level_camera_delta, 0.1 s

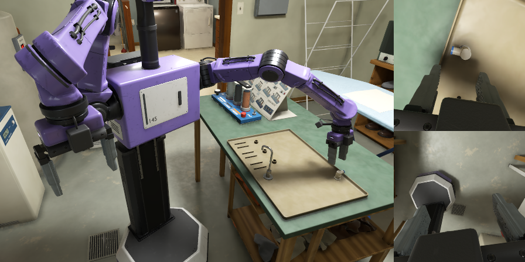R -213 320 379, 0 100 0, -75 0 -66, 94. L 570 651 855, 8 98 -16, -89 0 -46, 54. Base. Camera 736, 0 51 86, 100 1 0

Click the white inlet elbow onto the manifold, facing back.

R500500500 L517501476498509498500 B500500500
